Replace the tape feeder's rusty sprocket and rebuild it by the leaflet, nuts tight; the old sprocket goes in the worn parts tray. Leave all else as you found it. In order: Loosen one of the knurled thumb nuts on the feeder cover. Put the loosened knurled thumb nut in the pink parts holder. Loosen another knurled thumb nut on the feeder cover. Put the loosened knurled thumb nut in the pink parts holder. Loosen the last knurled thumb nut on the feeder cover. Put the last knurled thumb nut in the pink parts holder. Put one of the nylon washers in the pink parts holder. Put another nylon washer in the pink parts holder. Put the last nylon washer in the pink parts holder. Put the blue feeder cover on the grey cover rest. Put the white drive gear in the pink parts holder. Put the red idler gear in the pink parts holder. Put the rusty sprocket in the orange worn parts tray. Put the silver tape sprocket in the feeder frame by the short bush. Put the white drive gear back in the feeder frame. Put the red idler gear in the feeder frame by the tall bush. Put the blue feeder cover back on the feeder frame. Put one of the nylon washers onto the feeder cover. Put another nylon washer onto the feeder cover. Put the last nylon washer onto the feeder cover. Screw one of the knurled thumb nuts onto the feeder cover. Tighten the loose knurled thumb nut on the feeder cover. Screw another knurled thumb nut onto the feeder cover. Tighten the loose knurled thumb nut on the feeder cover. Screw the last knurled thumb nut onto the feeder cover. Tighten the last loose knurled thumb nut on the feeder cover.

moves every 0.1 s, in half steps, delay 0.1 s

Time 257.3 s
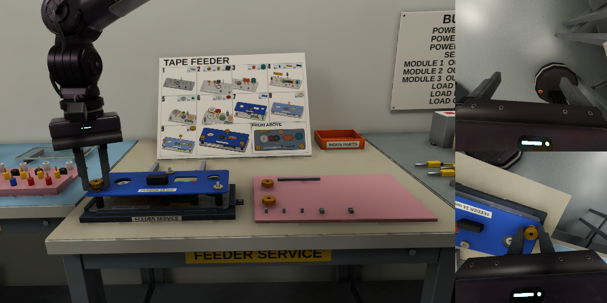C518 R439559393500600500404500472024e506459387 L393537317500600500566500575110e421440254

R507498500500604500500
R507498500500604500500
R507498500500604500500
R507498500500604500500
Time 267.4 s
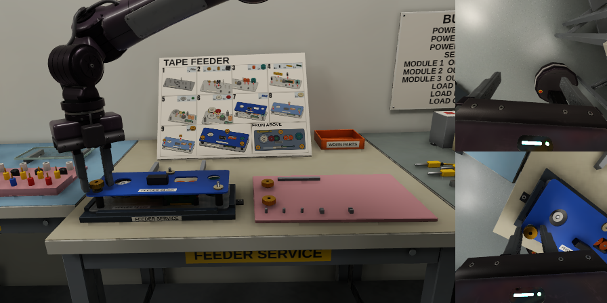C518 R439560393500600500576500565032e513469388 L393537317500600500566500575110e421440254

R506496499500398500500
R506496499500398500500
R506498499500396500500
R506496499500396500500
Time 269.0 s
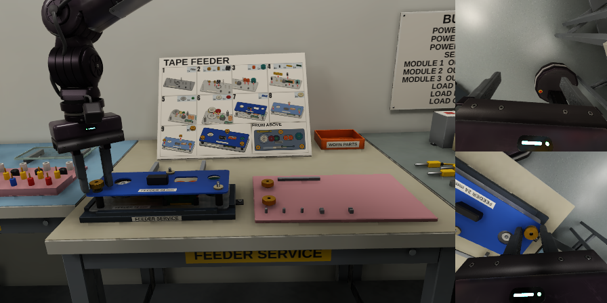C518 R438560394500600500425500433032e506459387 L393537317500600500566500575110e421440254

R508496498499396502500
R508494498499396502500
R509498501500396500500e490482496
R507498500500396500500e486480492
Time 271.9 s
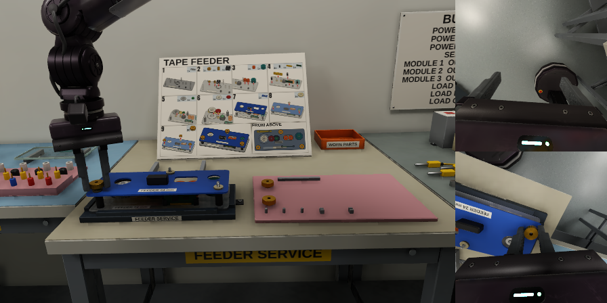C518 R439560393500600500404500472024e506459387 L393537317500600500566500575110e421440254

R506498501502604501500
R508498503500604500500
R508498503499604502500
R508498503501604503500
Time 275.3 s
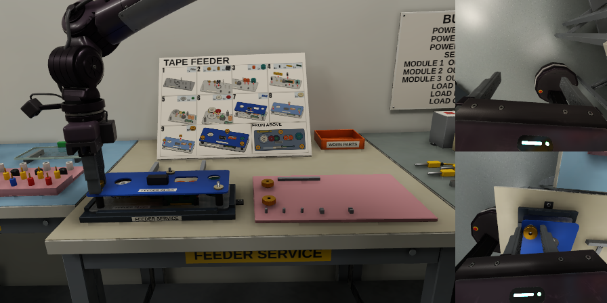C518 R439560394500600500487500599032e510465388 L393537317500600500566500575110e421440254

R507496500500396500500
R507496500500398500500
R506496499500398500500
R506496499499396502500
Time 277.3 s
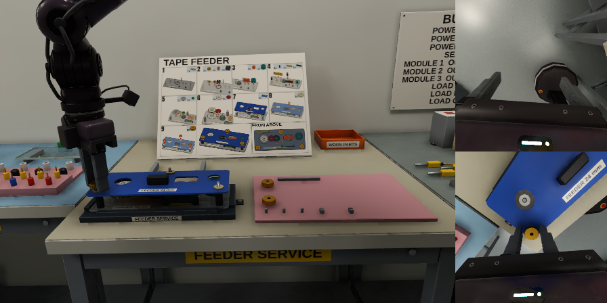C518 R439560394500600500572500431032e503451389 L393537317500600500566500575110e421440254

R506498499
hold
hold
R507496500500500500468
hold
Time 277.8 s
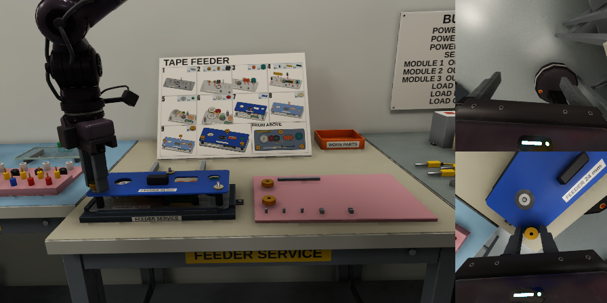C518 R439560393500600500572500430032e503452389 L393537317500600500566500575110e421440254

hold
R506498499
hold
hold
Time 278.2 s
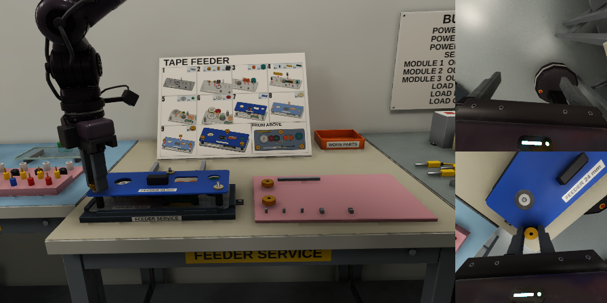C518 R439560393500600500572500431025e503452389 L393537317500600500566500575110e421440254

R506498499499524502500
R506498499499566502500
R504498500500594500500
R504498500500602500500
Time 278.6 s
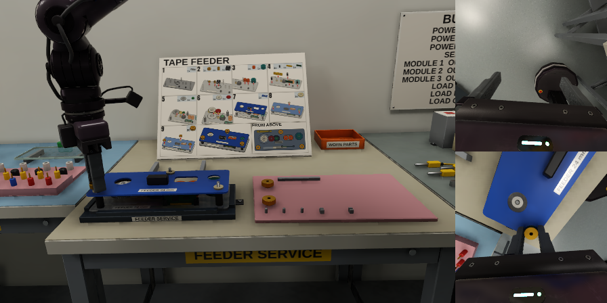C518 R439560393500600500546500411025e504453389 L393537317500600500566500575110e421440254

R504498500502604501500
R504498500502606501500
R506498501501604503500
R506498501501604503500
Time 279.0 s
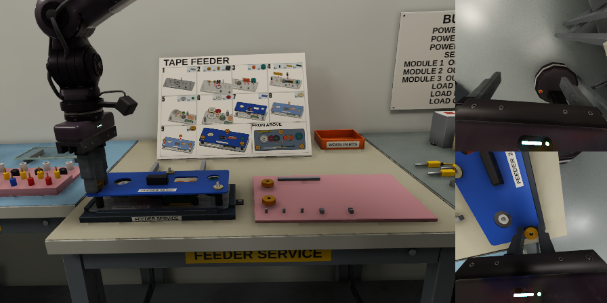C518 R439560393500600500470500405025e504456387 L393537317500600500566500575110e421440254

R506498501500604500500
R506498501500604500500
R506498501500604500500
R506498501500604500500
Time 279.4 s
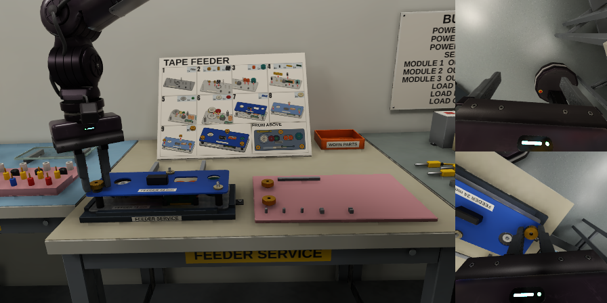C518 R439560393500600500411500454025e506459387 L393537317500600500566500575110e421440254

R506498501502604501500
R508498503502604501500
R508498503500604500500
R509498501500604500500
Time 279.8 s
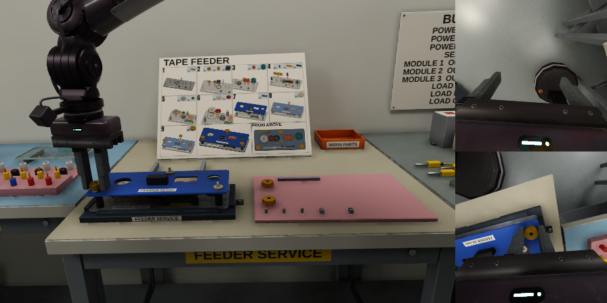C518 R438560393500600500405500531025e507461388 L393538317500600500566500575110e421440254

R509498501500604500500
R509498501500604500500
R509498501499604502500
R509498501502604501500
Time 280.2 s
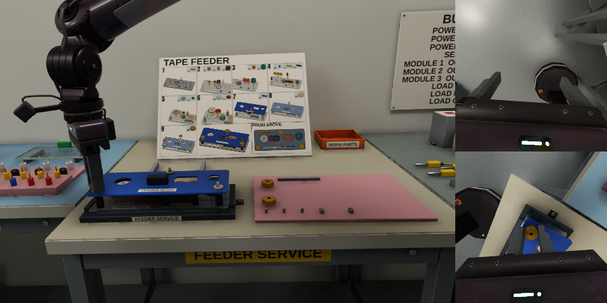C518 R438560393500600500455500589025e509463388 L393538317500600500566500575110e421440254

R509498501500604500500
R509498501500604500500
R510498499500604500500
R508498498500604500500
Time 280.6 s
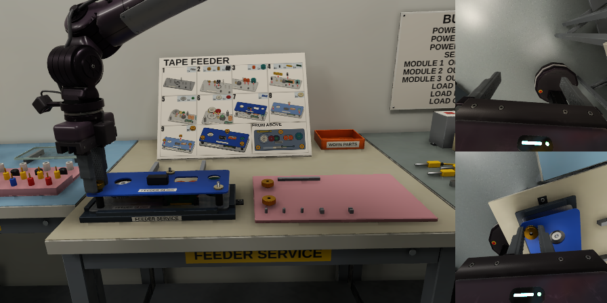C518 R438560393500600500532500595025e511467389 L393537317500600500566500575110e421440254

R508498498500604500500e503508492
R507500500500606500500
R506500501500582500500
R506500501500542500500
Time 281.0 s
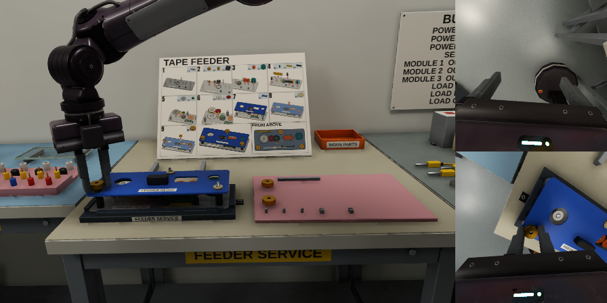C518 R439560393500600500588500547025e514470388 L393537317500600500566500575110e421440254

hold
hold
hold
R506498501502502501510
R506498501502502501508
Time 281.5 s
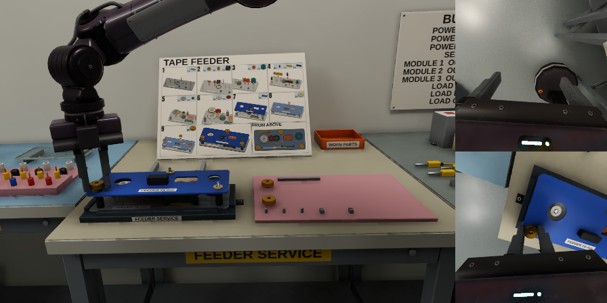C518 R439560393500600500592500538025e514471388 L393537317500600500566500575110e421440254

hold
hold
R504498500
hold
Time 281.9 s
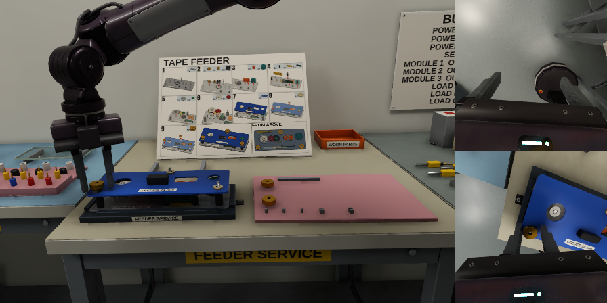C518 R439560393500600500593500537033e515472388 L393537317500600500566500575110e421440254

R504498498500474500500
R504496498500430500500
R503496499499426502500
R504496500499462502500
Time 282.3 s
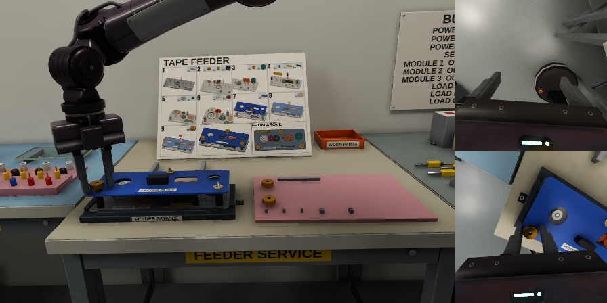C518 R439560393500600501581499559033e514471388 L393537317500600500566500575110e421440254

hold
hold
R506498499500500500468
hold
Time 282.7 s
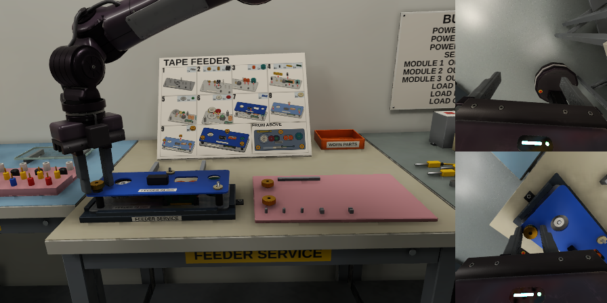C518 R439560393500600500570500572033e514470389 L393537317500600500566500575110e421440254

hold
R504496500
hold
hold
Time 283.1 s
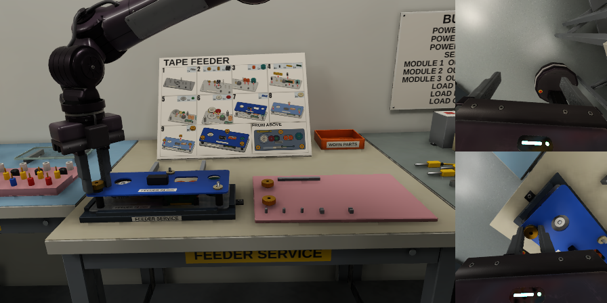C518 R439560393500600500570500572025e513470388 L393537317500600500566500575110e421440254

R506496501500504500500
R504496500500526500500
R504496500500546500500
R506496501500534500500
hold
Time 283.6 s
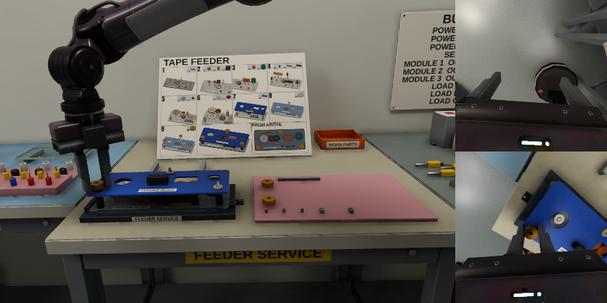C518 R439560393500600500578500563025e514471388 L393537317500600500566500575110e421440254

R506498501500504500500
hold
hold
R506498501500522500500
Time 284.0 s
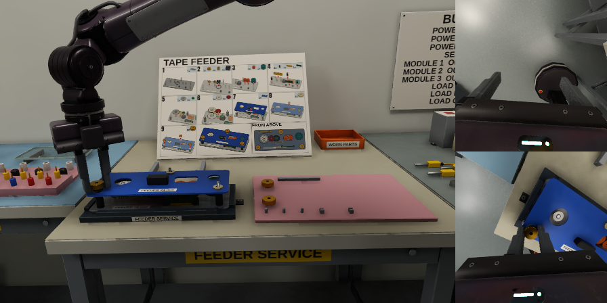C518 R439560393500600500584500554024e514471388 L393537317500600500566500575110e421440254

R506498501500542500500e496498495
R507498500502534501500
hold
hold
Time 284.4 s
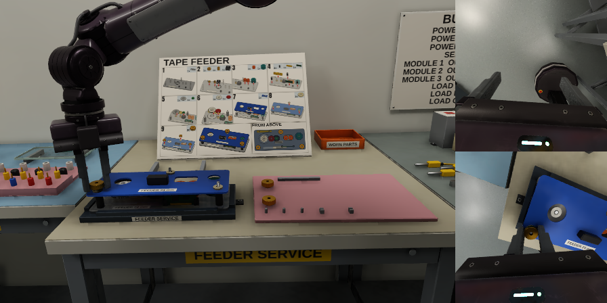C518 R439560393500600500593500537025e515472388 L393537317500600500566500575110e421440254

hold
R507498500500502500512
hold
hold
hold
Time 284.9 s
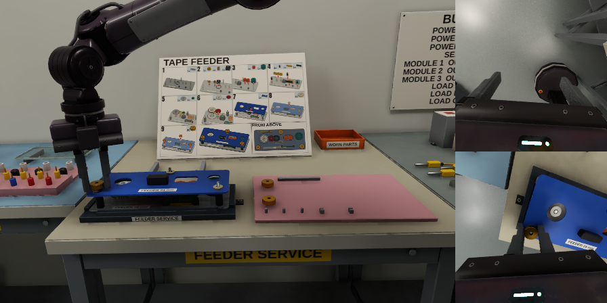C518 R439560393500600500593500536027e515472388 L393537317500600500566500575110e421440254

hold
hold
R506484499500496500500
R510460499500488500500
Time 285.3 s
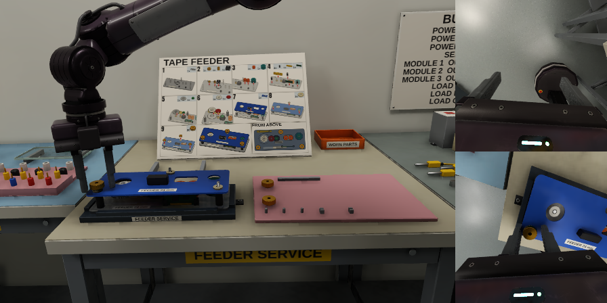C518 R439560393500600500593500536037e515472388 L393537317500600500566500575110e421440254

R533454499500464500500
R573464500498432499500
R588478503500424500500e560512558
R576490502500436500500e546486566
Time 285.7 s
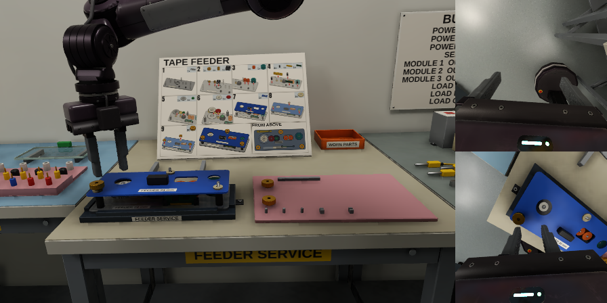C518 R446552393500600501580500560037e522475393 L393538317501600500566500575110e421440254

R564498500499446497500e535476557
R558500498499450497500e533480546
R567498499498442499500e543476552
R589498501498422499500e557456568
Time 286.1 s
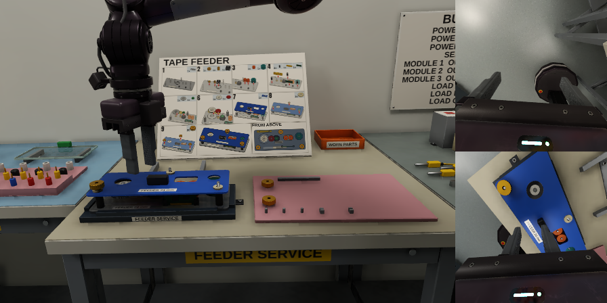C518 R462551394499600501541500591037e533473406 L393538317500600500566500575110e421440254

R607498503500408500500e559432576
R614500502501404498500e557424568
R614500502499404497500e564444549
R609500502498406499500e573464534
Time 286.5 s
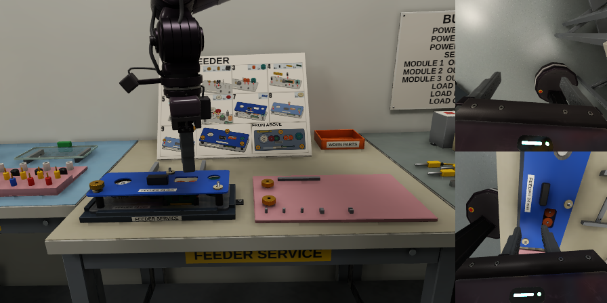C518 R484551394500600501474499596037e546460422 L394537317500600500566500575110e421440254

R606502500498406499500
R606506500500404500500
R599522500500404500500
R589544501500406500500
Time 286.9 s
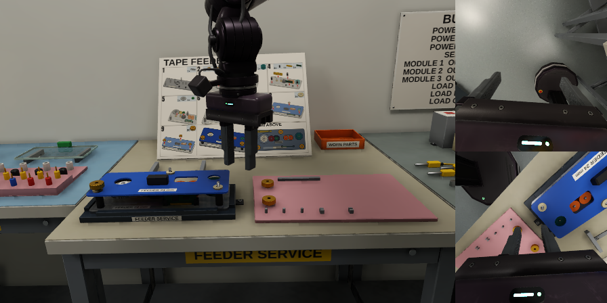C518 R507552394500600500416499555037e564453428 L393537317500600500566500575110e421440254

R563556501500420500500
R532554501500444500500
R511538502500468500500
R503518499500486500500
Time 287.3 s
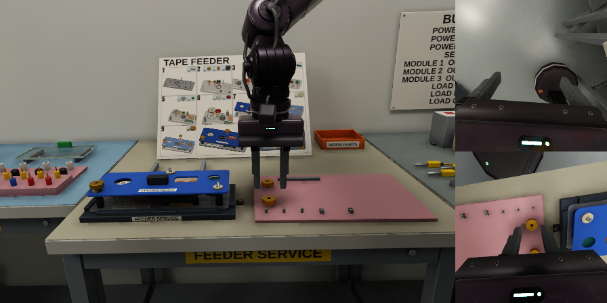C518 R519564394500600500400500506037e573453428 L394537317500600500566500575110e421440254

hold
hold
hold
hold
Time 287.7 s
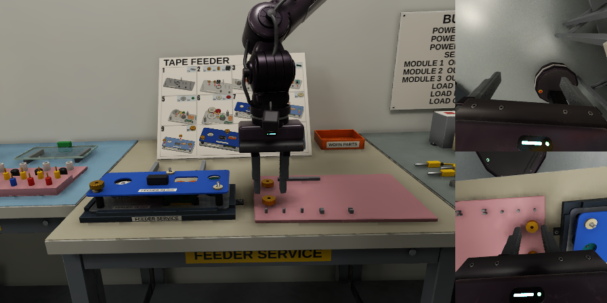C518 R519565394500600500400500503037e573454427 L393537317500600500566500575110e421440254

hold
R498500499
R497500498
hold
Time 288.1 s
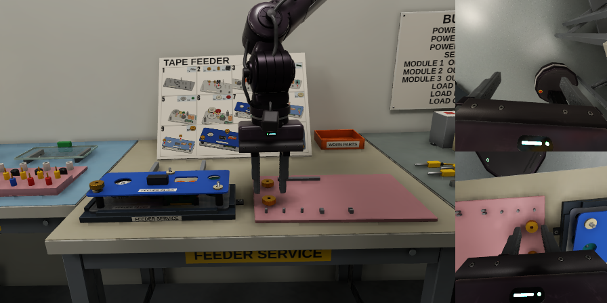C518 R518565394500600500400500503037e572454427 L393537317500600500566500575110e421440254

hold
R502516501
R502530501
R503530499
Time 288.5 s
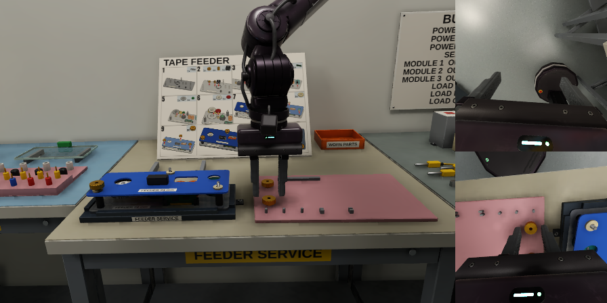C518 R518567394500600500400500503037e572455427 L393537317500600500566500575110e421440254

R503520499
R503510499
hold
hold
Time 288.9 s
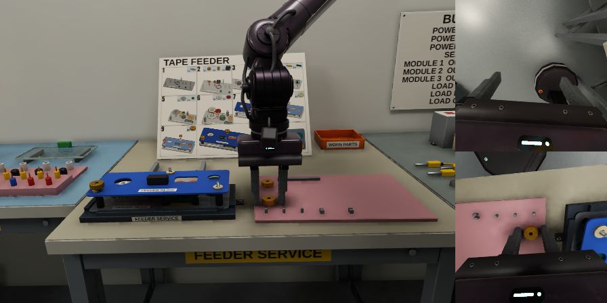C518 R518572394500600500400500503037e571457426 L393537317500600500566500575110e421440254

hold
R501498498500500500464
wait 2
R502500501
hold
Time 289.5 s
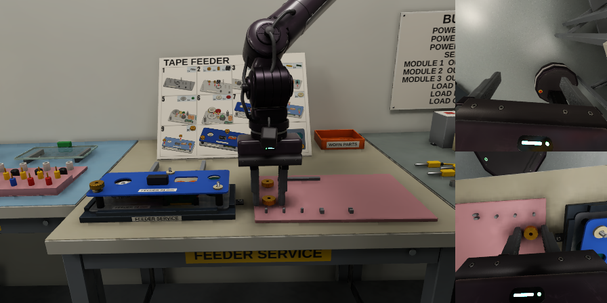C518 R518572394500600500400500503037e570457426 L393537317500600500566500575110e421440254

hold
hold
hold
hold
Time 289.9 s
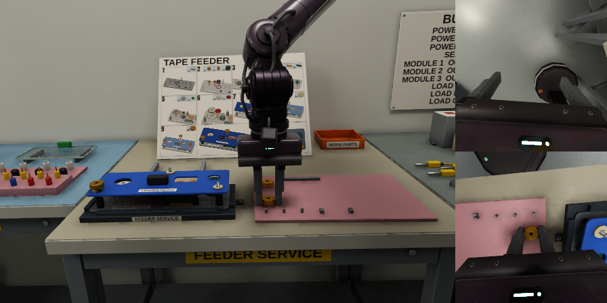C518 R518572394500600500400500503025e570457426 L393537317500600500566500575110e421440254

hold
R503484499500490500500
R501458498500472500500
R496436502500446500500
R488426504500418500500
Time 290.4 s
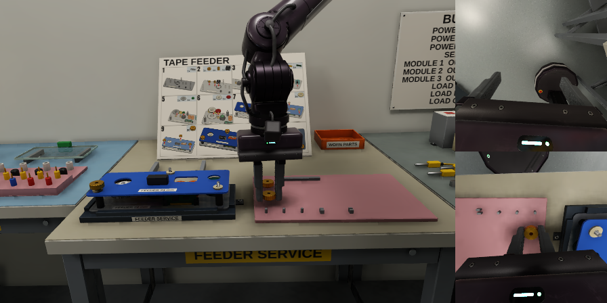C518 R518567394500600500400500493025e571455427 L393537317500600500566500575110e421440254

R472428511500400500500
R454440516500396500500
R441456520500394500500e444468507
R432474526500394500500e432472503
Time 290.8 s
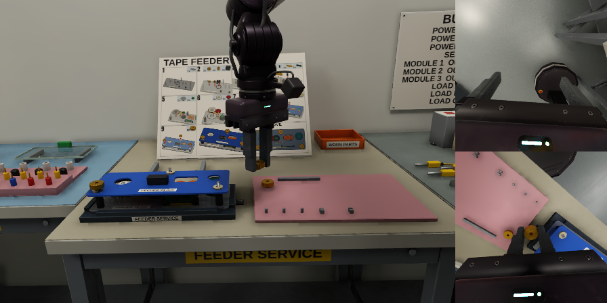C518 R512553396500600500428500430025e568447430 L394537317500600500566500575110e421440254

R428488528502394501500e427476497
R427494527502394501500
R427498527500394500500
R425498529500394500500
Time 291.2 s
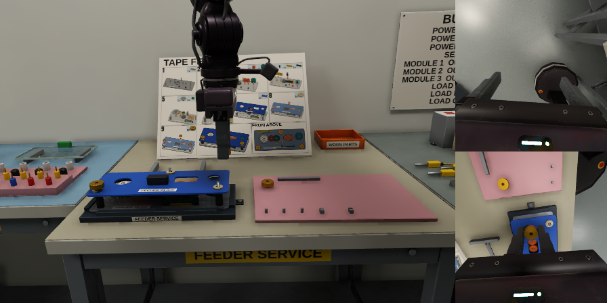C518 R496549403500600500501500400025e553441430 L393537317500600500566500575110e421440254

R424498528500392500500
R427498527500392500500
R430498525501404503500
R440498524501422503500
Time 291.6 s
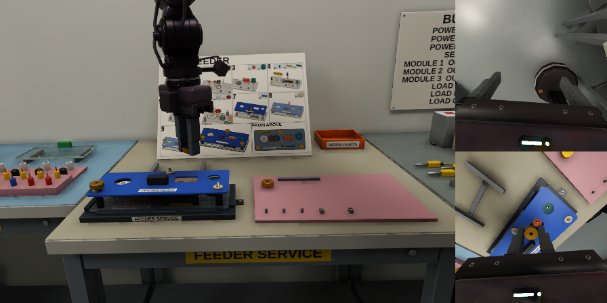C518 R478549409501600500573499432025e537437426 L393537317500600500566500575110e421440254

R462498516500450500500
R486496508500478500500
hold
R504498500
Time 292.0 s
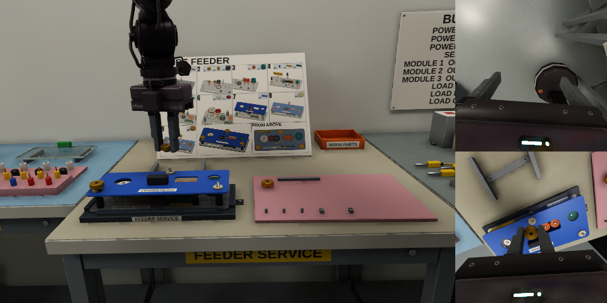C518 R469549413500600500594500466025e529435421 L393538317500600500566500575110e421440254

hold
hold
R504512498500484500500
R505524496500470500500
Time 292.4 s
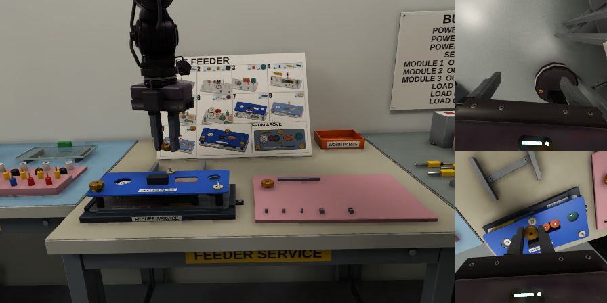C518 R469549413500600500594500466025e529435422 L393537317500600500566500575110e421440254

R506530499500478500500
R504526500
R504520500
R503512499
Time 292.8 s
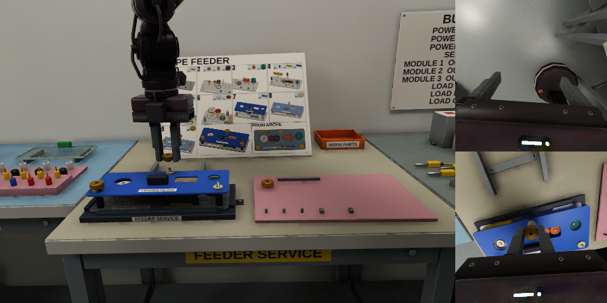C518 R469555412500600500598500481025e527438420 L393537317500600500566500575110e421440254

R503508499
R503506499
R503504499
R504504500
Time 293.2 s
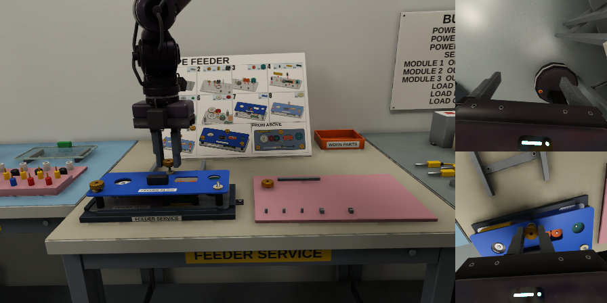C518 R469558412500600500598500480025e526439419 L393537317500600500566500575110e421440254

R504506500
R503508499
hold
R503500499
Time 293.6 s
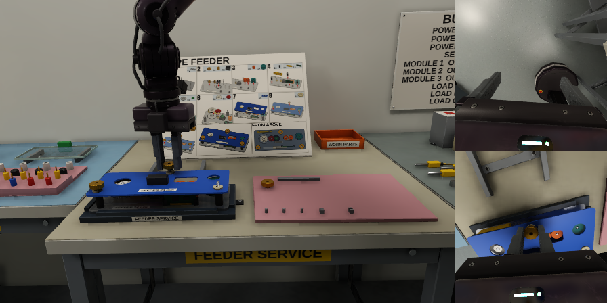C518 R469559412501600500598499480025e526441419 L393537317500600500566500575110e421440254

hold
hold
R503500499499546502500
R503500499499594502500
R503500499500610500500
